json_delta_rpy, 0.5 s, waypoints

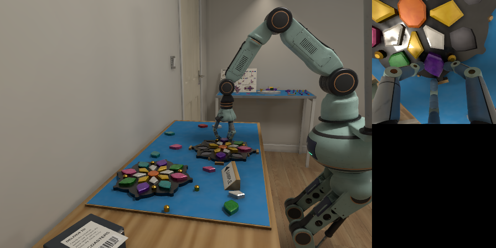R 451 57 38, -1 0 -100, 65 -76 0, 43, tips 0 -31 146, 25 15 146, -24 14 146. Base. Camera 359 1228 433, 24 -94 -26, -97 -24 -3

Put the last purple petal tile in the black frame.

{"arm": {"position": {"x": 0.0, "y": 0.0, "z": -2.0}, "rotation": {"roll": -0.2, "pitch": 0.2, "yaw": 0.4}, "grip": 0.31, "thumb": {"thumb_x": 0.0, "thumb_y": -1.5, "thumb_z": 0.0}, "index": {"index_x": 0.7, "index_y": 0.6, "index_z": 0.0}, "middle": {"middle_x": -0.1, "middle_y": 0.1, "middle_z": -0.1}}, "base": {"forward": -0.2, "left": 0.0, "turn_left": 0.0}}
